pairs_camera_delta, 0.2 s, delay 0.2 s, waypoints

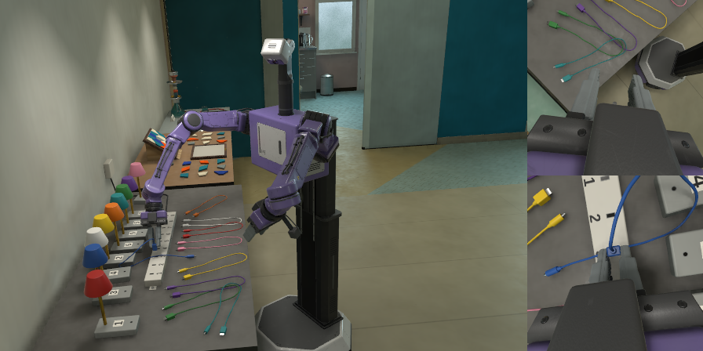R -415 261 1771, 8 97 -24, -100 7 -6, 16. L -27 167 1354, -38 56 74, 72 -32 61, 40. Base. Camera 1757, -4 -93 -36

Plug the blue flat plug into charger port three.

R: position x=+1 y=+11 z=+5 rotation rx=+0.3 ry=+0.2 rz=+0.1 grip=-16 | L: position x=+0 y=+0 z=+0 rotation rx=+0.0 ry=+0.0 rz=+0.2 | base forward=+0 left=+0 turn_left=+0.0
